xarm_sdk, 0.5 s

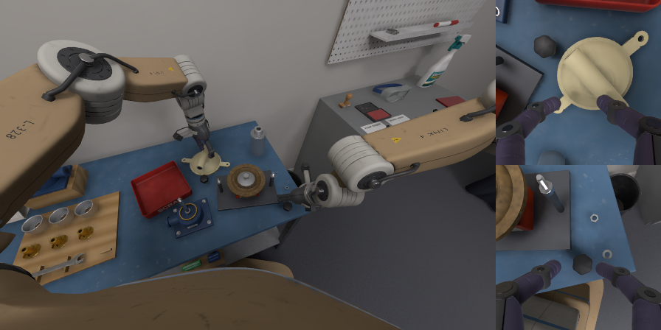R 354 -103 91, 34 18 -92, 20 -97 -12, 39, tips 0 -28 146, 0 28 146. L 512 227 102, -1 -1 -100, 64 77 -2, 40, tips 0 29 146, 0 -28 147. Base. Head 7 53. Camera 96 9 603, 59 7 -80, 12 -99 0
right.set_servo_cartesian([354.0, -103.2, 90.6, -172.5, -21.3, 8.8])
right.set_gripper_position(263)
right.move_thumb(0.0, -27.9, 146.0)
right.move_index(0.0, 27.6, 146.2)
left.set_servo_cartesian([512.1, 226.7, 101.6, -179.0, -0.2, 139.9])
left.set_gripper_position(270)
left.move_thumb(0.0, 29.0, 145.8)
left.move_index(0.0, -27.7, 146.6)
base.move(0.0, 0.0, 0.0)
head.move(7.0, 53.1)

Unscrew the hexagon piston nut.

right.set_servo_cartesian([354.1, -103.1, 90.8, -172.5, -21.3, 8.8])
right.move_thumb(0.0, -27.3, 145.8)
right.move_index(0.0, 27.7, 146.1)
left.set_servo_cartesian([482.9, 177.8, 119.5, -179.2, 0.3, 87.1])
left.set_gripper_position(254)
left.move_thumb(0.0, 28.3, 145.8)
left.move_index(0.0, -26.5, 146.5)
